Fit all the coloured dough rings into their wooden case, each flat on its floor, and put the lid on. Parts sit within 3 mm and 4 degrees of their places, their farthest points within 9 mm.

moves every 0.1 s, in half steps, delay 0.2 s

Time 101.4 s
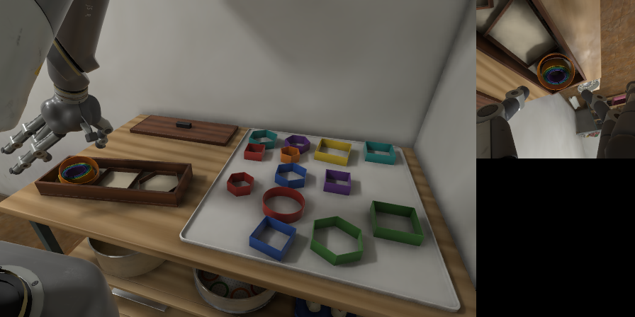C532 R395584395460588526430489430101t500437676i530625657m500561678r470624657e479464322

hold
hold
R502492499
R500490500502500499500
R500498500
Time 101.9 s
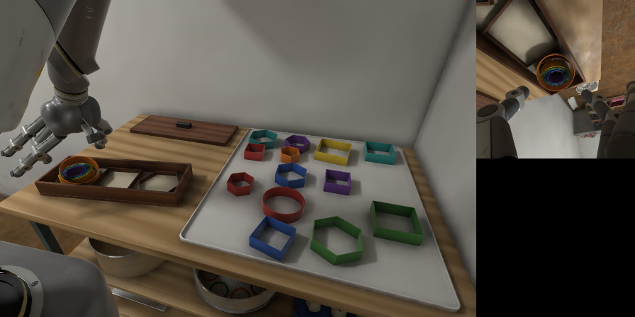C532 R394586395459588526431490428101t500437676i530625657m500561678r470624657e480465324

R499508498
hold
hold
hold
R500510500t500501500m500499500
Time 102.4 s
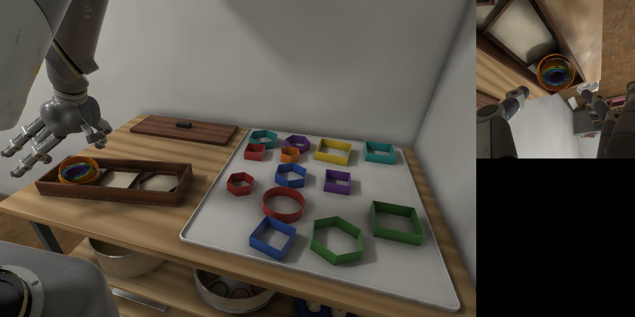C532 R394586395460588527431490428101t500437676i530625657m500561678r470624657e479464323

R499522498
R496532497500498500500
R496538497
R499538498
R498536496
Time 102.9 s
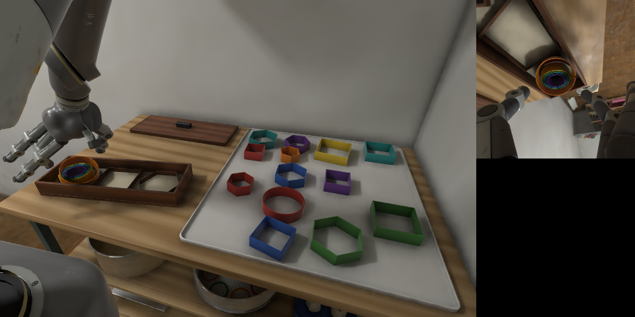C532 R394590395460588526432490427099t500438676i530625657m500560678r470624657e478465326

R498528496
R499520498
R500510500
R500504500
hold
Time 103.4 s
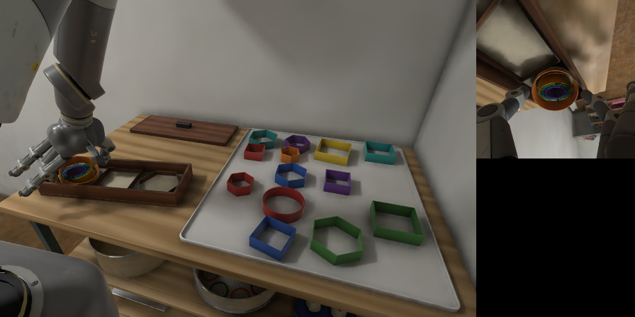C532 R393599394460588526432490427099t500438676i530625657m500560678r470624657e473467331

Rt500503500m500496500
Rt500505500m500497500
Rt500503500i500498502m500495500r500498502
Ri500500501m500497500r500501500
Rt500502500m500495500
Rm500495500
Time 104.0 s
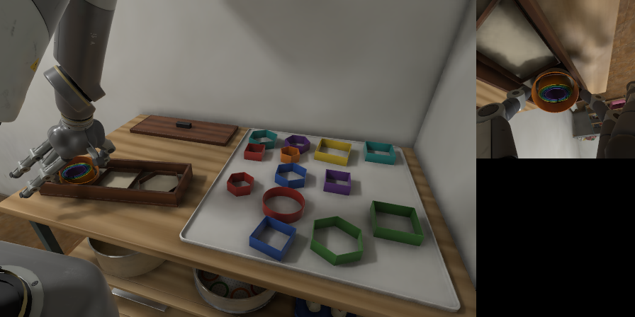C532 R393599394460588526432490427093t500441676i530624657m500557678r470624657e472467331

Rt500503500m500495500
Rt500501500m500498500
Rt500504500i500498501m500493500r500497502
Ri500495504r500494505
Rt500505500i500494505m500492500r500492506
Ri500496503r500495504
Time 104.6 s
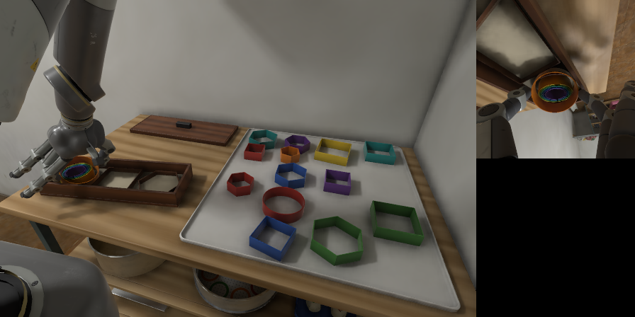C532 R393599394460588526432490427089t500441676i530622659m500554678r470623658e472467331

R500498500i500498501
R500488500i500499501r500501499
R500476500r500501499
R502460499
R500448500499502498500
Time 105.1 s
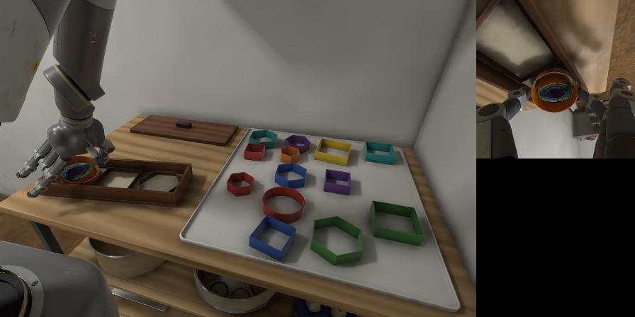C532 R393598394460588526432490427088t500442676i530610669m500553678r470611668e473466331

R499446503492504488500
R492452506485504480500
R480468513481506476500
R472484519477506473500
R469504523477506473500
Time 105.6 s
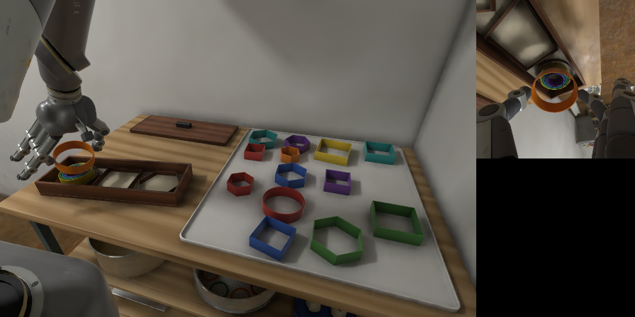C532 R393585395467592522430492429088t500442676i530612668m500553678r470608670e473462325

R471524522477506473500
R479532515481506476500
R485534510485506479500
R493530504490504485500
R498524501494502492500
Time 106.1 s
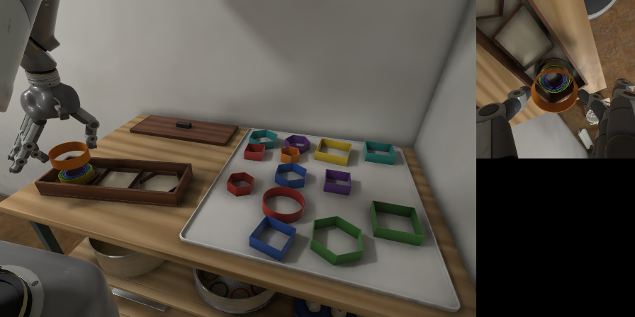C532 R387588399491600504424495435088t500442676i530612668m500553678r470608670e455467340

R501512502
hold
hold
hold
R501506497
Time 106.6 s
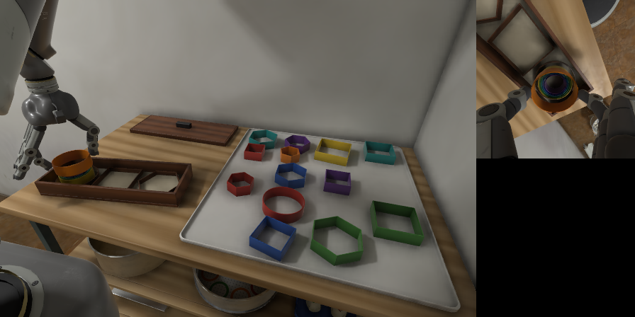C532 R386593400498600498423497437088t500442676i530612668m500553678r470608670e450472346

R501512497
R499514498
R499514498
R501516497e506510508
R502520499
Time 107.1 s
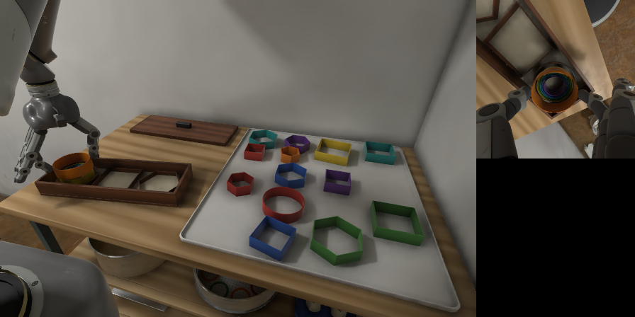C532 R386595399498600498423497437088t500442676i530612668m500553678r470608670e450472346

R501524502
R498528501
R500524500
R502518499
R501510497
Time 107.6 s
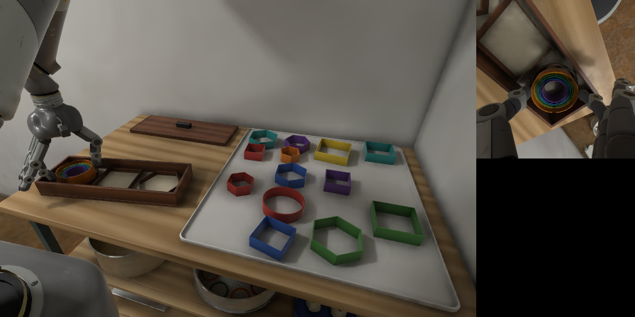C532 R386602399498600498423497437088t500442676i530612668m500553678r470608670e450476349

hold
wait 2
Rt500502500i500501500m500496500r500502499
Rt500499500m500499500r500501500
Rt500498500m500502500
Rt500497500i500501500m500503500
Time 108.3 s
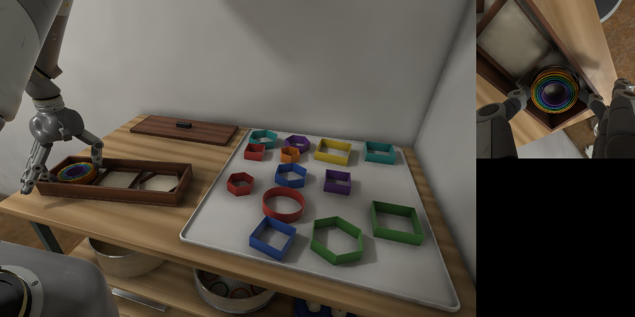C532 R386604399498600498423498437088t500442676i530612667m500553678r470608670e450477350

Rt500497500i500498502m500504500
Ri500499501
Rt500499500i500504497m500503500r500507495
Ri500508494r500512491
R500494500i500507495m500502500r500509493
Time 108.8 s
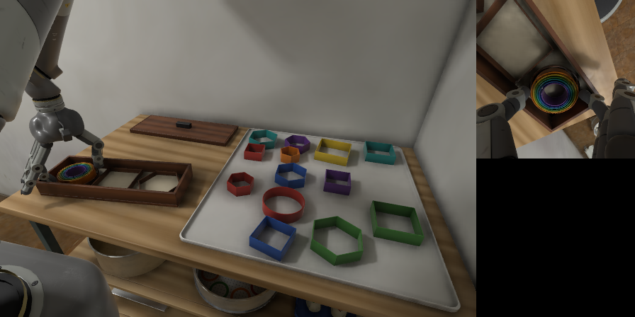C532 R386604399498600498423497437095t500438676i530612668m500557678r470608670e450477350

R500482500i500506495r500506495
R505462502t500509500i500507493m500492500r500508493
R518444504t500512500m500489500r500508493
R544442511500506500500m500488500
R574456518500512500500t500508500m500495500
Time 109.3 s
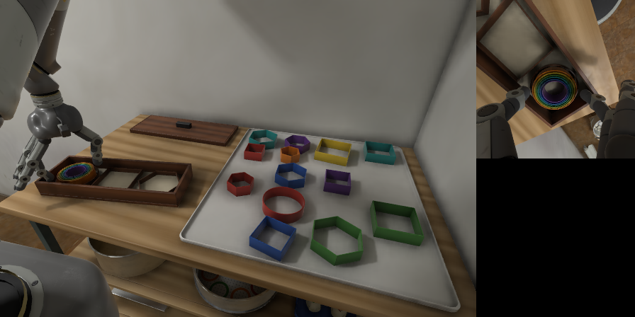C532 R386600399498600498423497436095t500439676i530620661m500558678r470619662e450475348

R595474523500518500500t500504500m500495500
R603484526500522500500t500504500m500496500
R603490526500526500500t500501500m500498500
R603494526500526500500t500504500i500499502m500494499r500496503e545500482
R603496526500526500500t500503500i500501500m500499500r500500501
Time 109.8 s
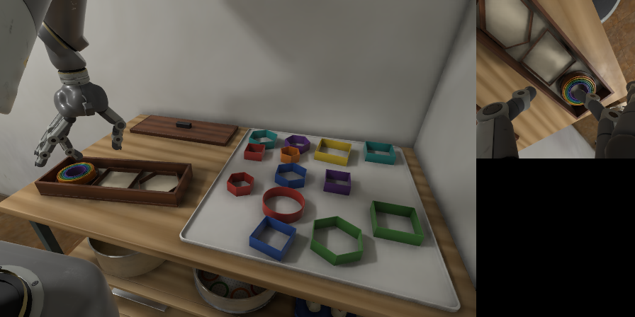C532 R406589404498600499415498447072t500451676i530624657m500546678r470625657e460468339

R603498526499526498500i500499502m500496500r500499501
R600498525499524498500t500501500i500499500m500501500r500502498
R603500526500524500500
R604500528500526500500i500501499r500501499
R603500526500526500500
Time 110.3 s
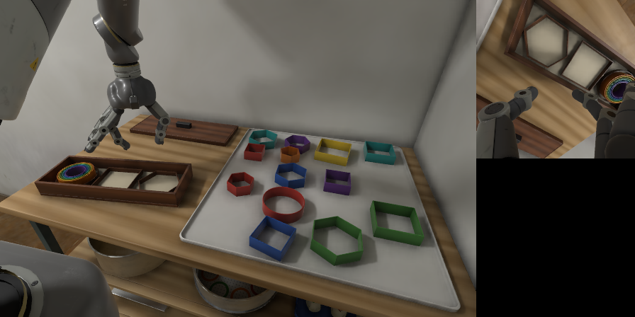C532 R435588411497600499405497469065t500454676i530624658m500542678r470623658e471468334

R600502525499524498500
R602504524499524498500e533522499
R603504526502526499500
R605504525502526499500
R603504526500524500500
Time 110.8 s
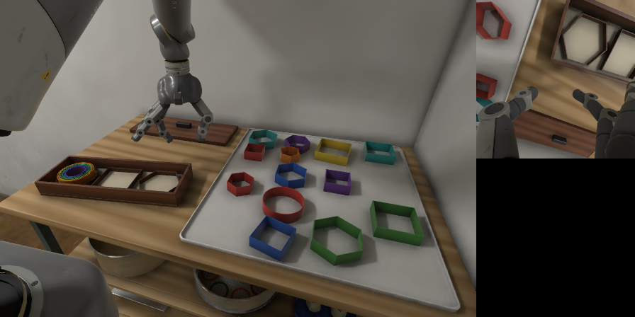C532 R463588419497600499400497493066t500454676i530625657m500543678r470625657e480473333

R603506526499524498500
R603510526501524497500
R600512525502524499500
R595518523500520500500
R585528521499512498500
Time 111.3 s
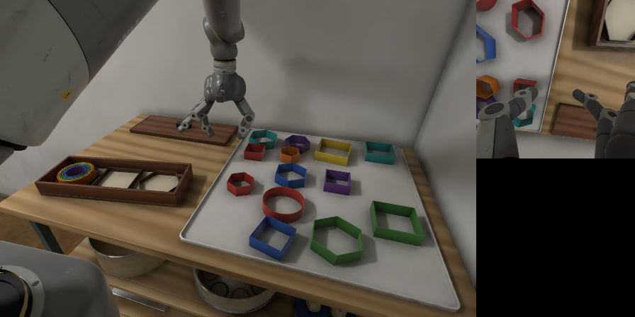C532 R492590426497600500401497517066t500454676i530625657m500543678r470625657e488481335

R560532516501506497500
R531530509
R511520503
hold
hold
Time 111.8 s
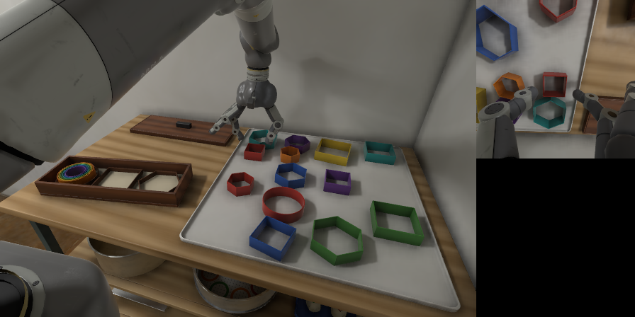C532 R511597431497600500404497528066t500454676i530625657m500543678r470625657e493493340

hold
hold
R497508499t500502500i500499501m500497500r500499501
R497516499t500505499i500494505m500493499r500495505
R499524498t500502500i500499501m500497500r500500501e512514501
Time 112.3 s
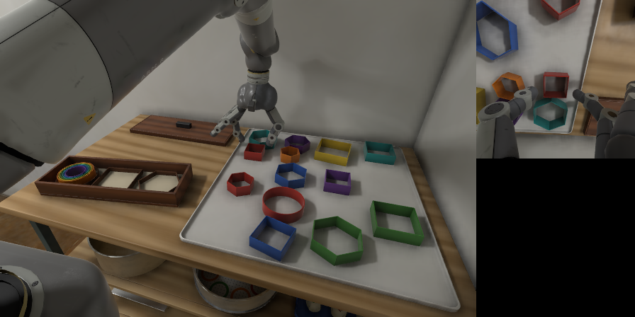C532 R512598431498600501404498527066t500454676i530625657m500543678r470625657e493493340

R500526500i500501499m500501500r500501499e512516501
R500524500e505512502
R500516500r500502498
R500508500r500504496
hold
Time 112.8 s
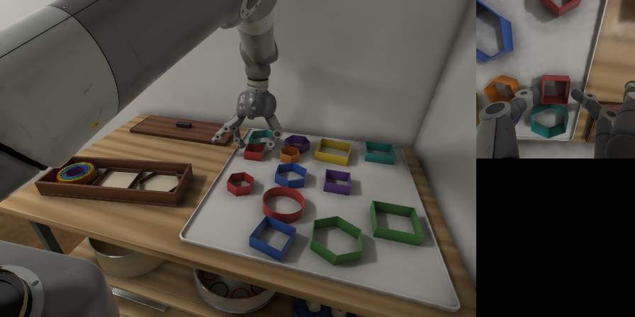C532 R511604431498600501404498527062t500456676i530624658m500541678r470622659e495496341

R500500500
Rt500505500m500492500r500503497
Rm500490500
Rt500505500m500495500
Rt500505500m500495500
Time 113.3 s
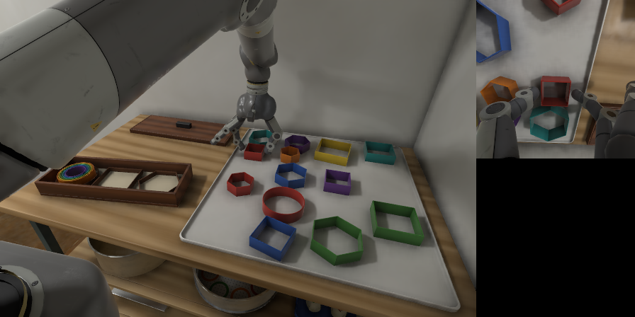C532 R511605431498600501404498527058t500457676i530625657m500539678r470622660e495497341

Rt500503499i500499501m500497499r500503497
Rt500504499i500493506m500493499r500499501
R500494500r500496503
R500482500t500505499i500492506m500492498r500495504
R497462499i500492506r500495504
R494442496i500492506r500494505
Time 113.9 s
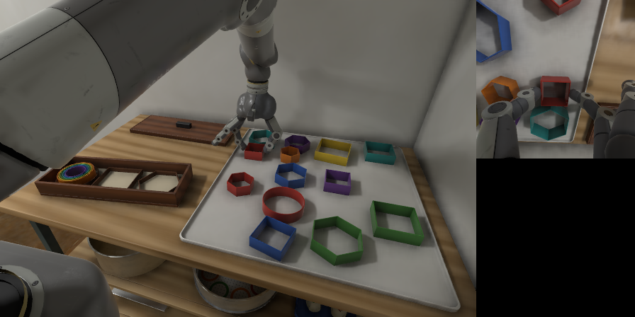C532 R511603431498600501404498527052t500460676i530618662m500535678r470617663e495496341

R474438489500508500500i500492505m500493499
R444448479500520500500i500492505r500498502
R425462473498528501500
R420474471498534501500i500495503
R423486472500536500500
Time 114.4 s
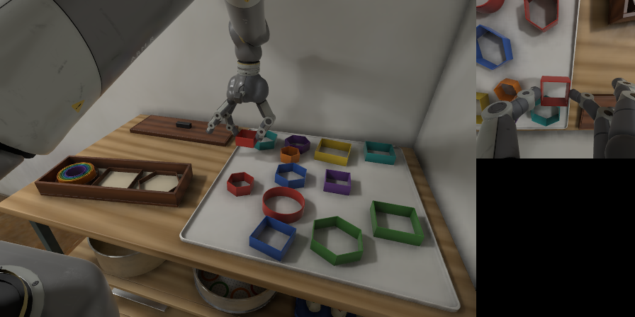C532 R503590428498600502407498537052t500460676i530607670m500535678r470612667e491486337

R423492472500536500500
R423492472499536503500
R423494472499536503500
R423496472498536501500
R422496470500534500500e467470488
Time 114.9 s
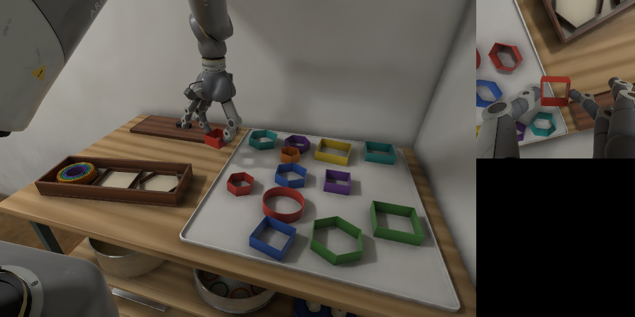C532 R481587420498600502425497566052t500460676i530604672m500535678r470611669e481472332

R423496472500534500500
R425498471501536502500
R423500472499536503500
R423500472498536501500
R423500472498536501500
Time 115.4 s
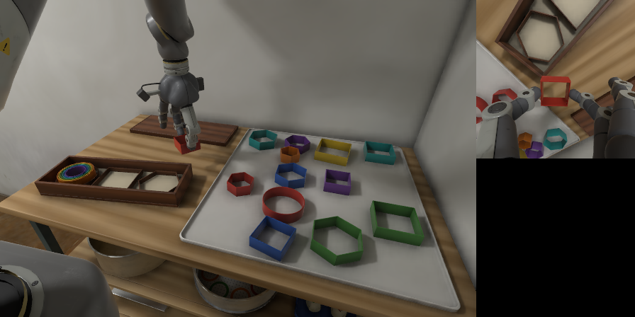C532 R460586412499600503452497588052t500460676i530604672m500535678r470611669e470463328

R423500472500534500500
R423500472500534500500
R423502472500536500500
R422504470499536503500
R422506470499534503500
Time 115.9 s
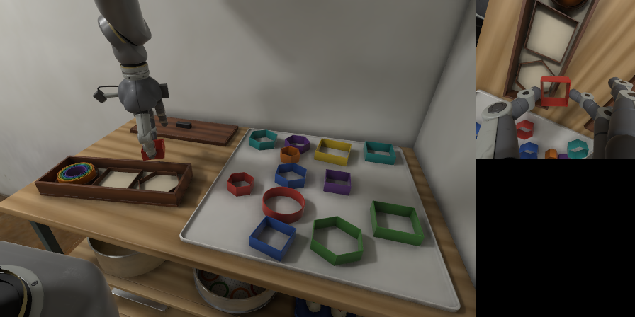C532 R439586404500600503484497599052t500460676i530604672m500535678r470611669e458457326

R423508472500530500500
R421516473500524500500
R437522478500516500500
R466526486
R488520495
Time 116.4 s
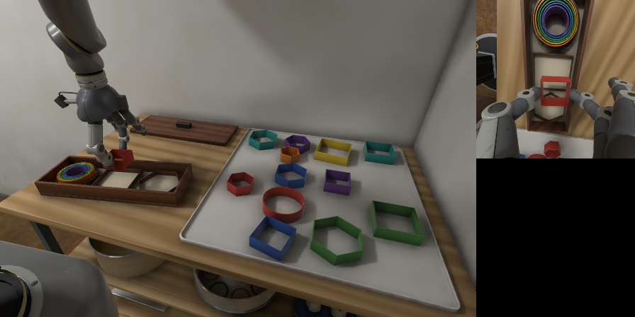C532 R417590397500600503512497599052t500460676i530604672m500535678r470611669e446455326

R497508499
hold
hold
hold
R501506502
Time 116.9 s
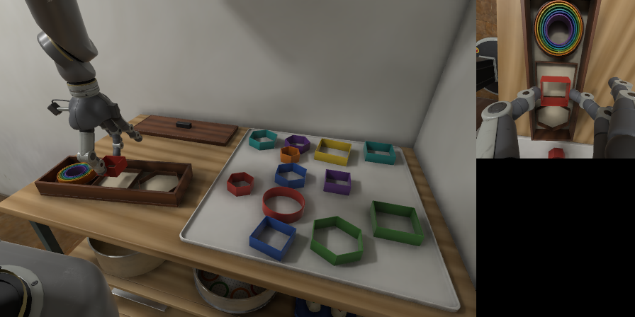C532 R414593395500600503514497599052t500460676i530604672m500535678r470611669e444456328

R501512502
R499514503
R499514503
R501516502
R500518500e506510512
R500524500
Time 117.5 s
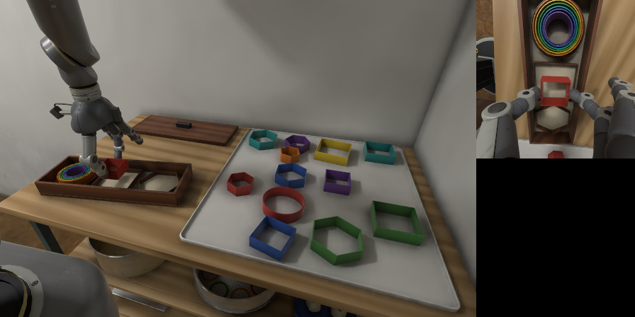C532 R414596396500600503514497599052t500460676i530604672m500535678r470611669e444457330

R500528500
R500526500
R499518498
R499510498
hold
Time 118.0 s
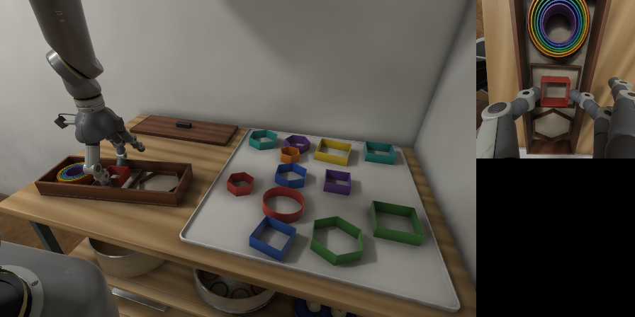C532 R414602396500600502514498599052t500460676i530604672m500535678r470611669e444461334

R502500499500502500500
hold
Rt500503500m500494499r500501499
Rt500501500m500498500r500501500
Rt500499500m500501500
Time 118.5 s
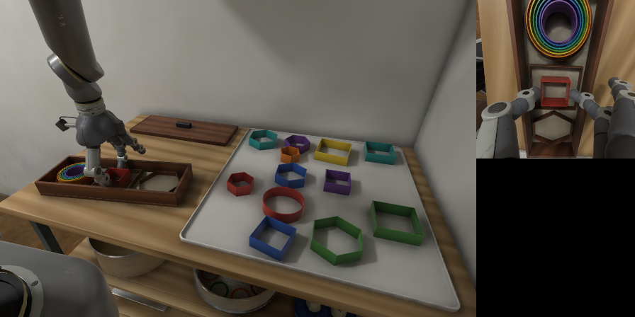C532 R414604396500600503515497599052t500460676i530604672m500535678r470610669e444461335

Rt500498500m500502500r500501499
Rt500497500m500504500
Rt500497500
Ri500503499m500503500r500502499
Rt500499500i500512493m500502500r500508494
R500498500i500515489r500510492
R500488500i500512491m500501500r500507494
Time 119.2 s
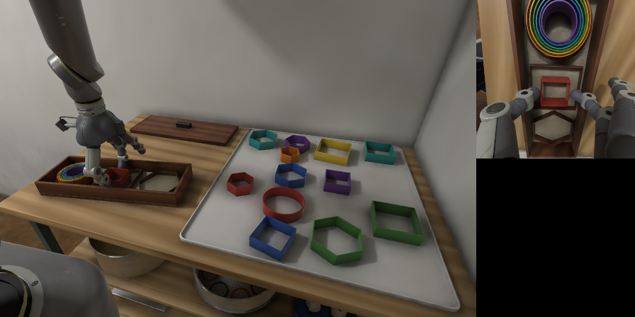C532 R414604396500600503515497599059t500457676i530604672m500539678r470611668e444461335

R503474501t500496500i500509493m500505500r500509492
R512454501t500494500i500508494m500507500r500509492
R527442500500502500500t500494500r500508493
R559450497500510500500
R588466496500520500500i500501499r500503497
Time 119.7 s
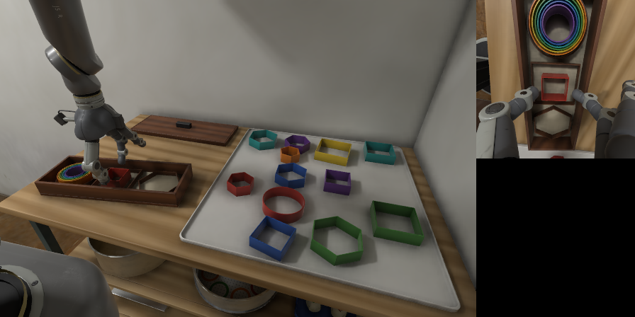C532 R415598396500600503515497599066t500455676i530622659m500544678r470618663e445458331

R599480496500528500500r500503497
R596488498498532501500i500502498r500505496
R593492497498534501500r500505496
R596494498500536500500
R595494496500536500500r500504496
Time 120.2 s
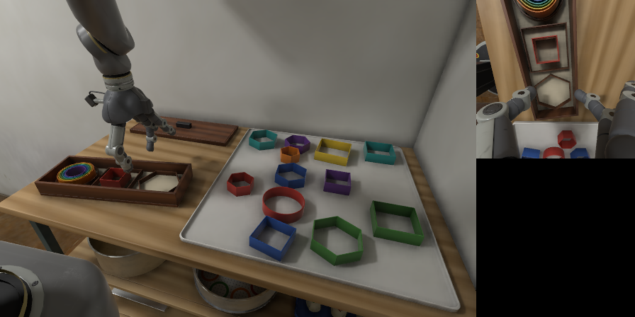C532 R437589395500600503534497594073t500451676i530623659m500547678r470619662e451453322

R595496496499536498500r500502498e527502491
R595498496499534498500e529504494
R595500496500534500500
R593500497500536500500
R592500495499536498500
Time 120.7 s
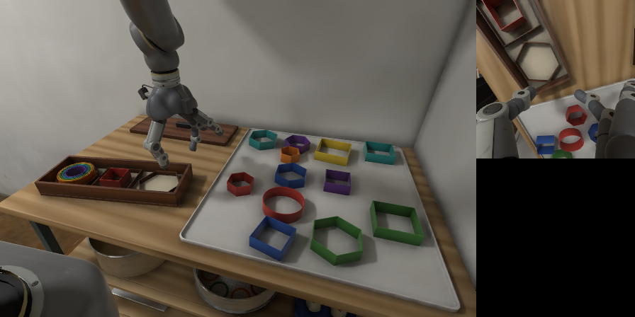C532 R464588394501600502564498577073t500451676i530623659m500547678r470624657e458453319

R595500496501534497500
R595500496502534499500
R595500496500536500500
R593502497499536498500
R593502497499534498500
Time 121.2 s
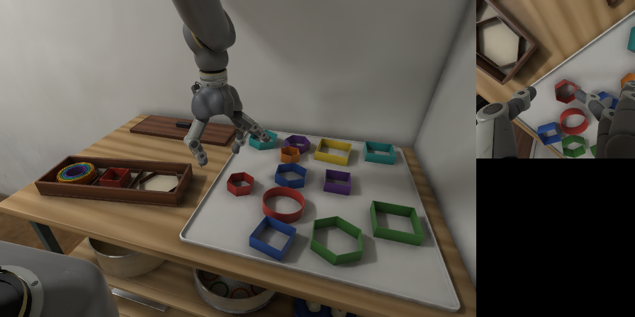C532 R490588393502600502586498551073t500451676i530623659m500547678r470624657e466456319

R593502497500534500500
R595502496502534499500e539524507
R595504496501534497500
R595504496499536498500
R593504497500536500500
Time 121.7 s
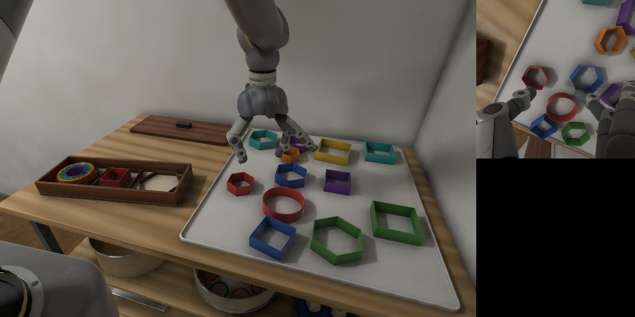C532 R518588392502600501599498516073t500451676i530623659m500547678r470624657e477463323

R595506496502534499500
R595508496502534499500
R597510495499534498500
R599514496499530498500
R589522497502520499500
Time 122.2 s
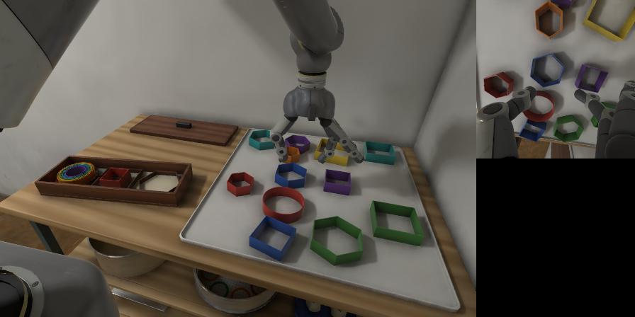C532 R542590391502600500599498486073t500451676i530623659m500547678r470624657e485471326

R575530497502510499500
R548530498501504497500
R521526501
R504512500
hold
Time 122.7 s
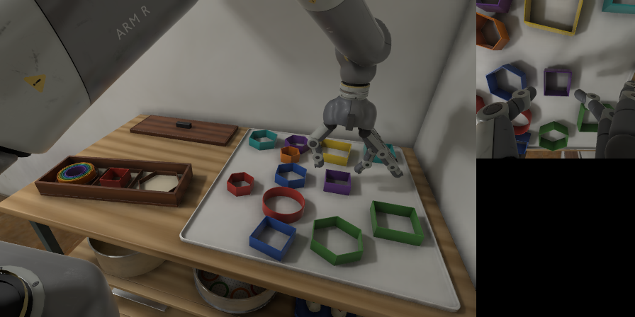C532 R564596390502600499595498469073t500451676i530623659m500547678r470624657e496485331

hold
hold
R498508501t500501500i500502498m500499500
R498516501i500503497
R500524500e511510499
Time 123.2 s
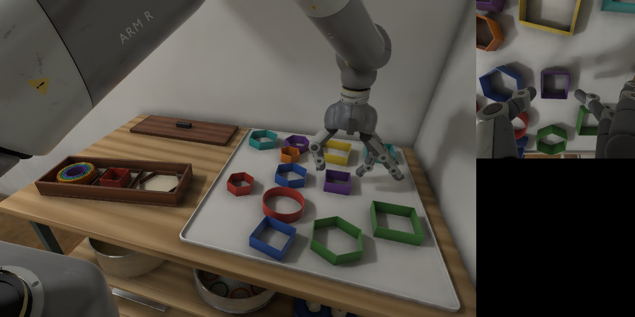C532 R564598390503600499595497469073t500451676i530623659m500547678r470624657e497486331

R500528500
R500526500
R498518501
hold
R499502498
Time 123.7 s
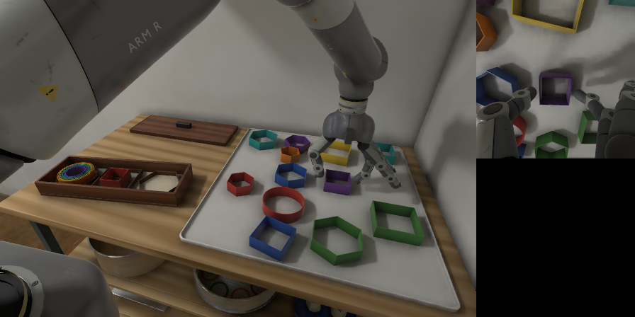C532 R564604390503600499595497469072t500451676i530623659m500546678r470624657e499488331

hold
R500500500t500508500i500502498m500492500
Rt500502500m500497500
Rt500505499i500499501m500493499r500495505
Rt500505500i500503497m500495500r500500499
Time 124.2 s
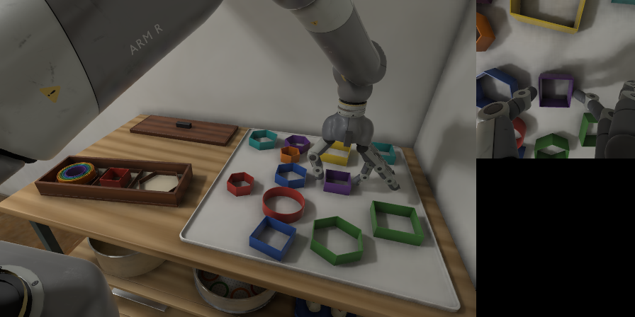C532 R564605390503600499595497469066t500454676i530622659m500543678r470624657e499489332

Ri500503497r500501499
Rt500501500m500498500r500502498
Rt500503500i500499500m500493499r500496503
Rt500503499i500497503r500493506
R500494500t500505499i500495504m500492498r500492506
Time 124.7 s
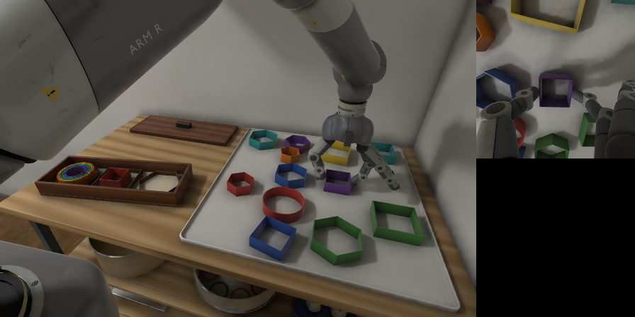C532 R564605390503600499595497469061t500456676i530621660m500541678r470624657e499489332

R500482500i500496503m500493499r500492506
R497462499r500492506
R491444500i500496503r500493505
R470442502i500495503r500493505
R436450502r500492505
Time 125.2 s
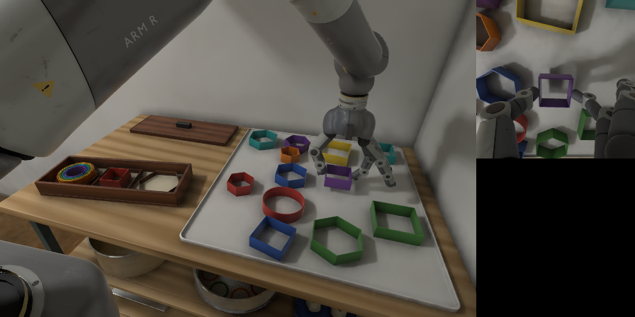C532 R564599390503600500595497469060t500457676i530614666m500540678r470613666e498487331

R410462504498498501500
R399474505i500495503r500495503
R396484504500496500500
R396490504501496502500i500495503
R394492503499496503500e454462485
